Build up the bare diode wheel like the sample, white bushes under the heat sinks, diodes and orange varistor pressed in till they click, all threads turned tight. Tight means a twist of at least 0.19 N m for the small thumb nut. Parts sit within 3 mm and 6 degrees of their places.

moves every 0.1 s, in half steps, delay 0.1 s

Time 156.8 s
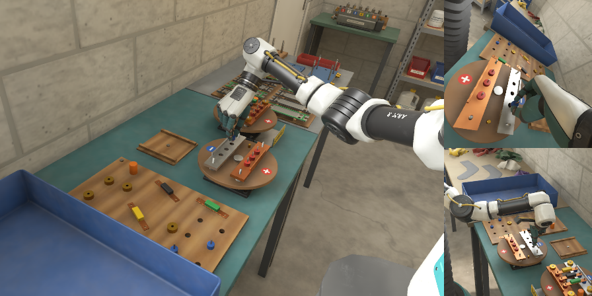C534 R524623452500600500435500424003t515534624i516560625m507545563r490543555l478542551e581576407

R503496493t503517494
hold
hold
hold
hold
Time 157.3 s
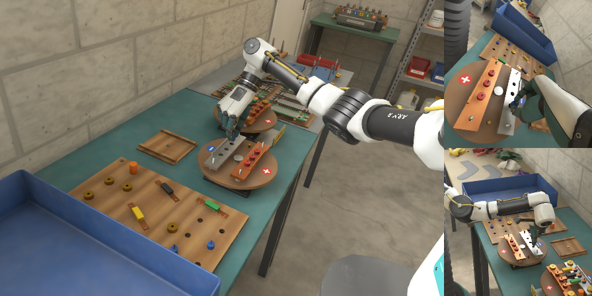C534 R524623452500600500435500424003t516534624i516560625m507545563r490543555l478542551e581576407

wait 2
R501500496
R503504495
R503506495
R501504496
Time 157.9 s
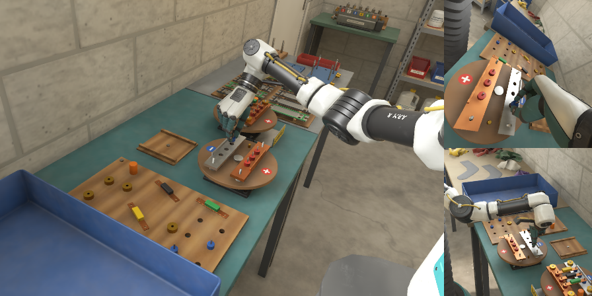C534 R524624452500600500435500424003t516534624i516560625m507545563r490543555l478542551e581576407

R501504496
hold
R501500496
R501500496
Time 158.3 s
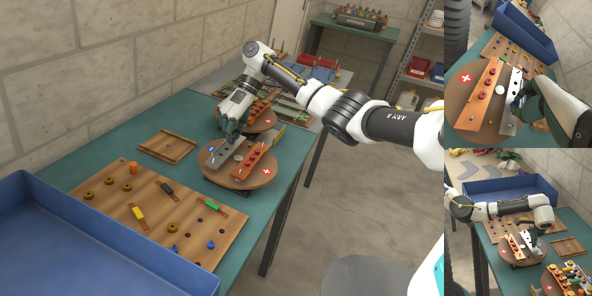C534 R524625452500600500435500424003t516534624i516560625m507545563r490543555l478542551e581577407

hold
hold
R501500496
R501502496
R501506496
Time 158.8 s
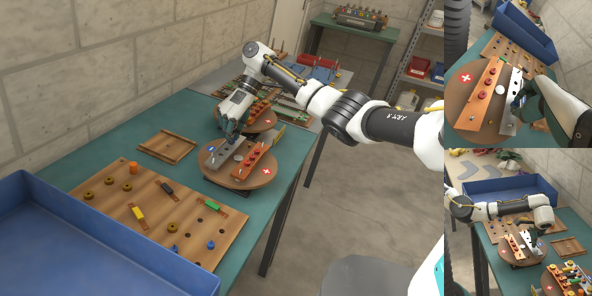C534 R524626452500600500435500424003t516534624i516560625m507545563r490543555l478542551e581577406

R501510496
R501514496
R501518496
R501522496
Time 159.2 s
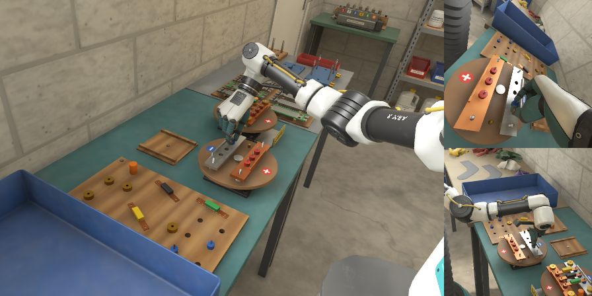C534 R524627452500600500435500424003t516535624i516560625m507545563r490543555l478542551e580577406

R499524496
R500526498t501518494
R500530498
hold
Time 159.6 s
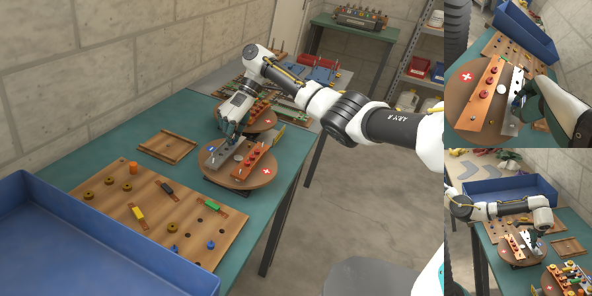C534 R524627452499600501435500424003t516535624i516560625m507545563r490543555l478542551e579577406

R500526498
R500518498
R500508498
R499500496
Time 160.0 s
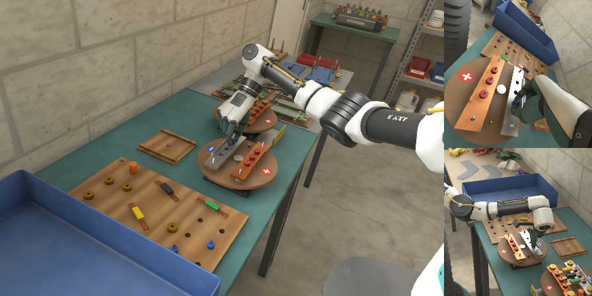C534 R524627452499600500435500424003t516535624i516560625m507545563r490543555l478542551e579577406

R499494496
hold
hold
hold
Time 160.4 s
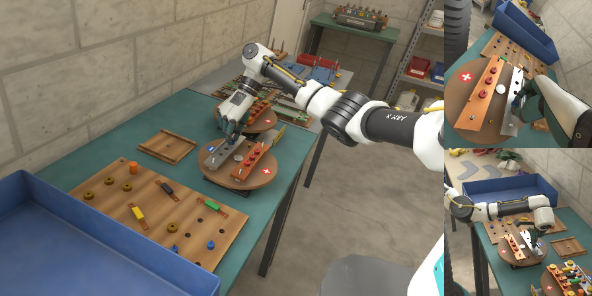C534 R524627452500600500435500424003t515535624i516561625m507545563r490543555l478542551e580577406

R501496496t501509497i501491497
R501494496t500501500i500500501
R501488496t500498500i500502500
R501484496t500496500i500503500
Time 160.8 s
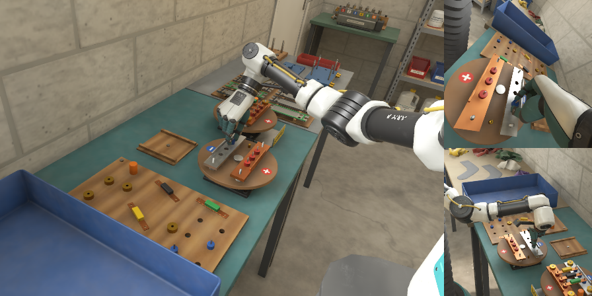C534 R524626452500600500435500424005t515534624i516562626m507545563r490543555l478542551e581577406

R501478496
R501476496
R504482497t500498500m500498503r500498504l500498504
Rm500497505l500499503
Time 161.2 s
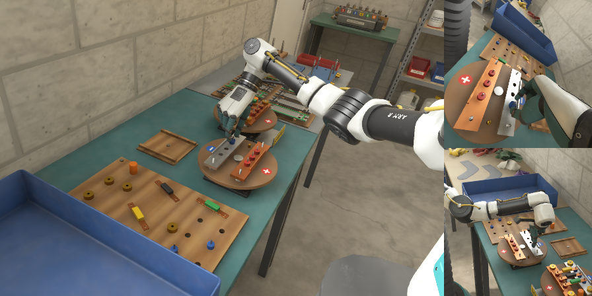C534 R524623452500600500435500424009t515530624i516565626m507545563r490543556l478542551e582576407

Rm500499507r500498507l501498505
R501496496t500499500r500499504l501500503
Ri499500499m500500503r500500504l500500503
Rm499500502r500500502l500500502
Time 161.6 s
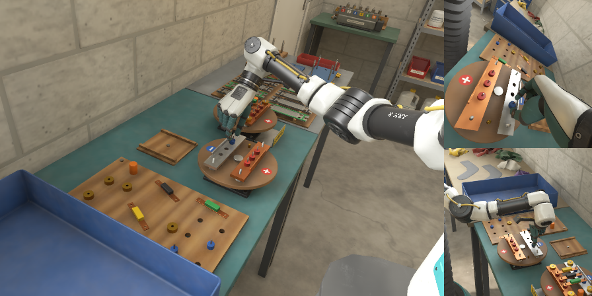C534 R524623452500600500435500424010t515529624i516565626m507543570r490541563l479540556e582576407

Rt500504500i500495500m499501504r500500503l501499503
R500498492i500496500l501499502
R500498488i501495500m500501502
Rt500503500i501495500
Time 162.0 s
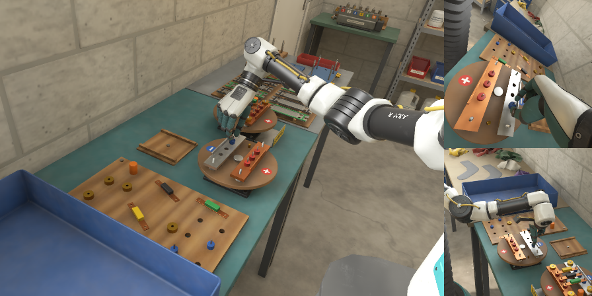C534 R524623451500600500435500424005t515532624i515561625m506543574r490541566l479539559e582576407

Rt500503500
R501498496t500503500i500495500
Rt500503500i500495500
Rt500503500i501495500
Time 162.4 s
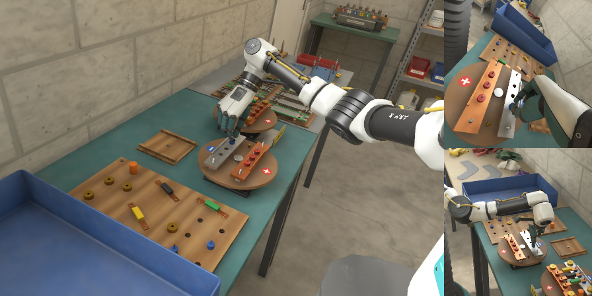C534 R524623451500600500435500424000t515536624i516556626m506544574r490541566l479539559e583576407

Rt500504500i501496499
Ri500499499
Rt500503499i500495498m500500499
R501498496t500505498i501493498m500500497r500500497l500500498
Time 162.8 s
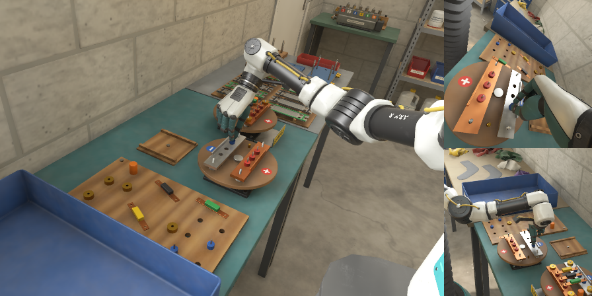C534 R524623451500600500435500424000t515537625i516554626m506544574r490541566l479539559e583576407

R501498496t500504498
R502498498m500500497r500500497l501500497
R502500500m500500497r500500497
R501504504m500500497l501501498
R501508504
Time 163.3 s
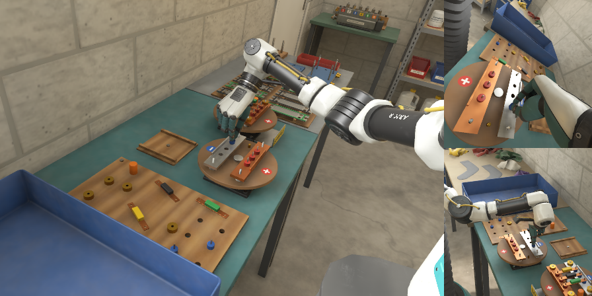C534 R524623451500600500435500424000t515538624i517552626m506544570r490541562l479539556e582576407

R500512502m500500497r500501498l500501498
R502516500
R502522498
R504526497
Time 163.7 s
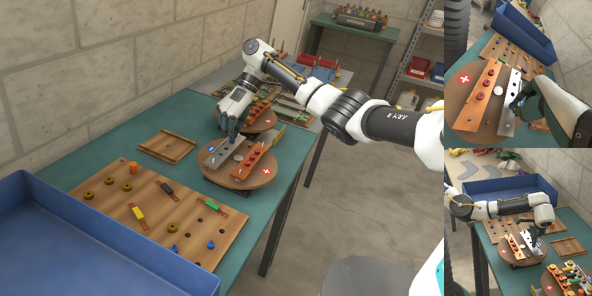C534 R523624452500600500435500424000t515538623i517552626m506544567r490541560l479540554e580576407

R504528497
R504534497
R502534500
R502538500
